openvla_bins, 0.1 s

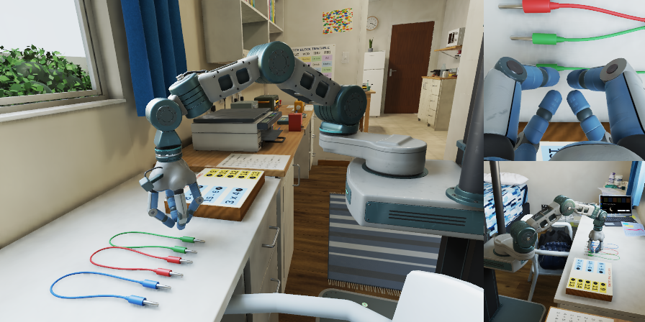R -157 146 686, 6 95 30, -47 -24 85, 20, tips 0 -21 155, 18 0 154, 0 18 153, -18 0 154. Base. Camera 1140, -5 -95 -30

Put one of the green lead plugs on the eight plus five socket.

128 134 129 128 128 128 35 128 126 130 131 128 130 128 131 130 125 128 130 128 128 128
